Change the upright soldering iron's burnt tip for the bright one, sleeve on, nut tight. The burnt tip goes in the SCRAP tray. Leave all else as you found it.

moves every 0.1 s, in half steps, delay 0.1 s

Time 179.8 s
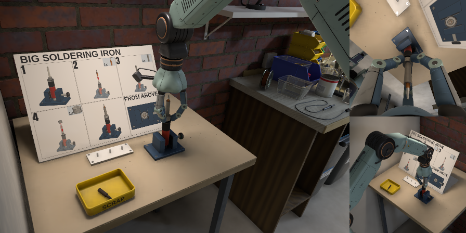C529 R503591415499600500563501578017t500484647i516506647m487511646e544483353

R501500502500548500500
R501500502500528500500t500509495i485501494m506487494
Rt500511495i484501494m507485494
Rt500511494i484501494m508484493
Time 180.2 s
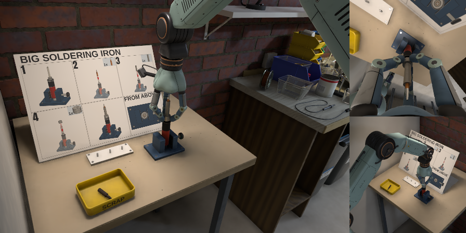C529 R503591415499600500583501556016t500484646i515504646m488512646e544483353

Ri484502494
Rt500508496i490498496m508491495
Rt500503499i496501499m502496499
Rt500499500i501501500m499500500
R502498499t500497500i502502500m497501500
Rt500495500i504503500m495502500
hold
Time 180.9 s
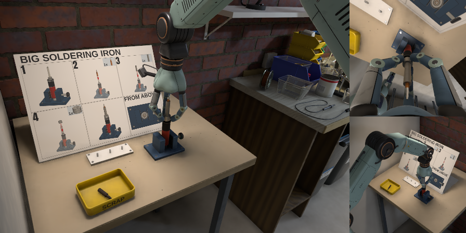C529 R503591415499600500583501556022t500481647i518505646m486513646e544483353

Rm498501500
Ri501503500m498499500
Ri500504500m498498500
hold
Rm498498501
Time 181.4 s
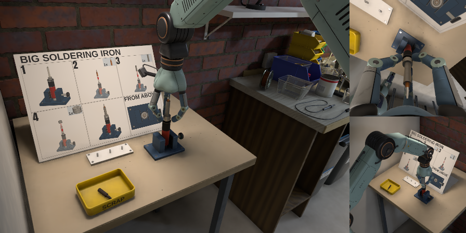C529 R503591415499600500583501556027t500478647i519508646m482513646e544483353

hold
Ri500501500
Rt500505500i496499500m504497500
Rm505497500
Rt500505500m505497500
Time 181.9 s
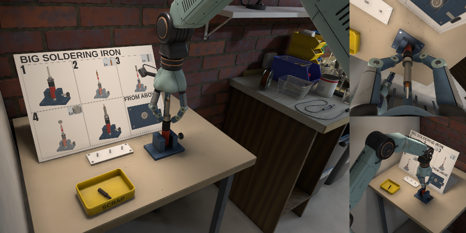C529 R503591415499600500583501556023t500481647i517510646m483510647e544483353

Rt500505500i496498500m505497500
Rt500500499m503498500
Rt500500499i499499500m501500499
Rt500508497i493495496m510495495
Rt500515494i485491491m517490490
R500500500500502500500t500520490i479488486m523487485
